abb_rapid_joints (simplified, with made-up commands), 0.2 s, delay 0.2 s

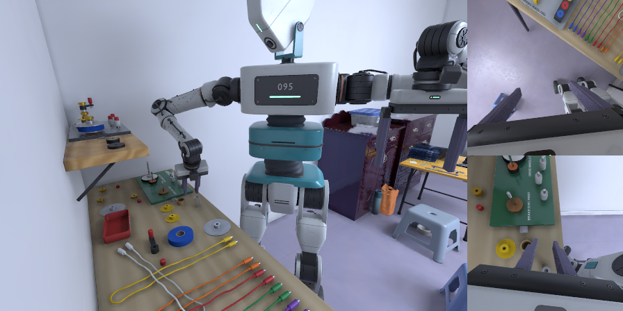R joints -24 77 -22 136 52 -95 14, 120 -397 49, -34 -28 -90, -64 77 0, 41. L joints 99 72 -79 123 -77 105 -127, 349 311 319, 0 0 -100, 0 -100 0, 128. Torso joints 391. Base. Camera 935 52 515, -91 -27 -32, -28 96 -3
T_ROB_R: MoveAbsJ [-23.9,77.3,-22.5,136.4,52.2,-95.0,14.1], v10, fine, tool0;
T_ROB_R: g_MoveTo 40.5;
T_ROB_L: MoveAbsJ [99.0,72.4,-78.9,123.5,-76.5,104.7,-126.9], v10, fine, tool0;
T_ROB_L: g_MoveTo 128.0;
Set_torso [390.7];
Set_base [0.0,0.0,0.0];

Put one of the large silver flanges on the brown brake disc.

T_ROB_R: MoveAbsJ [-6.1,58.9,-30.7,135.7,45.9,-106.0,10.3], v400, fine, tool0;
T_ROB_L: MoveAbsJ [99.1,72.3,-78.8,123.4,-76.4,104.9,-126.8], v10, fine, tool0;
Set_torso [389.4];
Set_base [0.1,0.0,0.0];
